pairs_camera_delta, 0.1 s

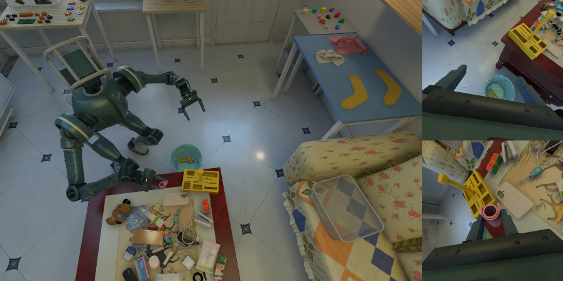R -268 236 1114, 69 35 63, -39 92 -9, 36. L -95 -168 1305, 41 85 32, -79 51 -33, 110. Base. Camera 1738, 3 -52 -85

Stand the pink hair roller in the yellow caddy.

R: position x=+57 y=-3 z=+20 rotation rx=-14.6 ry=-4.9 rz=-10.1 grip=-16 | L: position x=+0 y=+0 z=+0 rotation rx=-0.1 ry=+0.0 rz=+0.0 | base forward=+0 left=+0 turn_left=+0.0
